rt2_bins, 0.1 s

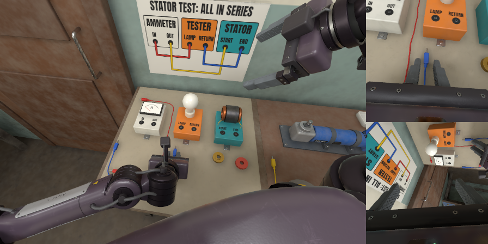R 357 -285 386, 62 28 -73, -70 61 -36, 110. L 369 -88 52, 63 -32 -71, -46 -89 0, 24. Base. Head -21 54. Camera 121 -28 597, 55 -21 -81, -36 -93 0

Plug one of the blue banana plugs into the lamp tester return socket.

0 128 128 128 128 128 128 0 130 127 126 128 128 128 199 128 128 128 128 128
